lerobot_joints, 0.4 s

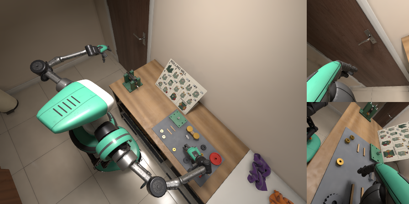R joints 37 83 -40 68 124 -82 -99, 405 -533 73, 6 -2 -100, 27 96 0, 96, tips 15 -12 123, 24 106 124, 6 106 125, -10 40 66, -21 39 60. L joints 77 116 -62 131 66 -63 54, 384 484 258, 18 11 -98, -85 -48 -21, 96, tips 15 12 123, 21 -106 124, 4 -106 125, -13 -107 122, -28 -104 102. Torso joints 307. Base. Camera 44 -424 1187, 35 31 -88, 76 -64 7
{"right_j1.pos": 37.0, "right_j2.pos": 83.0, "right_j3.pos": -39.7, "right_j4.pos": 68.2, "right_j5.pos": 124.4, "right_j6.pos": -81.8, "right_j7.pos": -98.7, "right_grip.pos": 100, "right_thumb_x.pos": 15.2, "right_thumb_y.pos": -12.0, "right_thumb_z.pos": 123.1, "right_index_x.pos": 23.8, "right_index_y.pos": 105.7, "right_index_z.pos": 124.3, "right_middle_x.pos": 6.5, "right_middle_y.pos": 106.3, "right_middle_z.pos": 125.1, "right_ring_x.pos": -9.7, "right_ring_y.pos": 40.4, "right_ring_z.pos": 65.8, "right_little_x.pos": -21.5, "right_little_y.pos": 38.8, "right_little_z.pos": 59.9, "left_j1.pos": 77.0, "left_j2.pos": 116.0, "left_j3.pos": -62.0, "left_j4.pos": 130.7, "left_j5.pos": 65.6, "left_j6.pos": -62.8, "left_j7.pos": 54.5, "left_grip.pos": 100, "left_thumb_x.pos": 15.1, "left_thumb_y.pos": 12.0, "left_thumb_z.pos": 123.1, "left_index_x.pos": 21.1, "left_index_y.pos": -105.7, "left_index_z.pos": 124.2, "left_middle_x.pos": 4.0, "left_middle_y.pos": -106.2, "left_middle_z.pos": 125.3, "left_ring_x.pos": -12.5, "left_ring_y.pos": -106.9, "left_ring_z.pos": 121.5, "left_little_x.pos": -28.1, "left_little_y.pos": -104.4, "left_little_z.pos": 102.2, "t1.pos": 306.6, "forward.pos": 0.0, "left.pos": 0.0, "turn_left.pos": 0.0}

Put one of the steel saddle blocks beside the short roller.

{"right_j1.pos": 36.7, "right_j2.pos": 83.7, "right_j3.pos": -39.8, "right_j4.pos": 69.6, "right_j5.pos": 124.8, "right_j6.pos": -81.2, "right_j7.pos": -98.1, "right_grip.pos": 100, "right_thumb_x.pos": 15.2, "right_thumb_y.pos": -12.0, "right_thumb_z.pos": 123.2, "right_index_x.pos": 23.7, "right_index_y.pos": 105.9, "right_index_z.pos": 124.4, "right_middle_x.pos": 6.3, "right_middle_y.pos": 105.8, "right_middle_z.pos": 125.8, "right_ring_x.pos": -9.7, "right_ring_y.pos": 40.4, "right_ring_z.pos": 65.6, "right_little_x.pos": -21.5, "right_little_y.pos": 38.8, "right_little_z.pos": 59.8, "left_j1.pos": 77.0, "left_j2.pos": 116.4, "left_j3.pos": -62.5, "left_j4.pos": 130.3, "left_j5.pos": 65.8, "left_j6.pos": -62.0, "left_j7.pos": 54.0, "left_grip.pos": 100, "left_thumb_x.pos": 15.1, "left_thumb_y.pos": 12.0, "left_thumb_z.pos": 123.1, "left_index_x.pos": 21.1, "left_index_y.pos": -105.7, "left_index_z.pos": 124.2, "left_middle_x.pos": 4.0, "left_middle_y.pos": -106.2, "left_middle_z.pos": 125.3, "left_ring_x.pos": -12.5, "left_ring_y.pos": -106.9, "left_ring_z.pos": 121.5, "left_little_x.pos": -28.1, "left_little_y.pos": -104.4, "left_little_z.pos": 102.2, "t1.pos": 306.6, "forward.pos": 0.8, "left.pos": -71.2, "turn_left.pos": 0.1}
